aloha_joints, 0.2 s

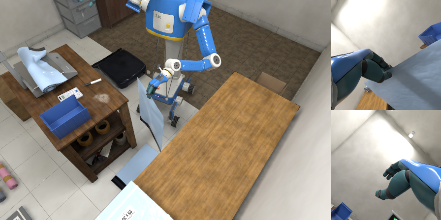R joints 123 77 -78 111 53 -78 73, 602 -188 1428, 70 -12 -70, 69 -12 71, 49, tips 15 14 125, 21 78 126, 4 78 126. L joints 32 43 -23 107 22 -51 33, 691 177 1006, 54 -13 -83, -81 20 -55, 2, tips 15 -41 123, 21 -55 125, 4 -61 124. Torso joints 604. Base. Camera 1345 554 1967, -52 -22 -83, -41 91 1
[0.558, 0.745, -0.393, 1.868, 0.383, -0.883, 0.574, 0.02, 0.015, -0.041, 0.123, 0.021, -0.055, 0.125, 0.004, -0.061, 0.124, 2.148, 1.347, -1.358, 1.938, 0.933, -1.355, 1.275, 0.51, 0.015, 0.014, 0.125, 0.021, 0.078, 0.126, 0.004, 0.078, 0.126, 0.604, 0.000, 0.000, 0.000]

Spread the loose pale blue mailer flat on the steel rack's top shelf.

[0.636, 0.768, -0.381, 1.873, 0.449, -0.967, 0.568, 0.00, 0.016, -0.042, 0.123, 0.021, -0.053, 0.124, 0.004, -0.061, 0.124, 2.059, 1.435, -1.383, 2.036, 0.867, -1.249, 1.324, 0.48, 0.015, 0.014, 0.124, 0.021, 0.077, 0.126, 0.004, 0.078, 0.125, 0.604, 0.000, 0.000, 0.000]
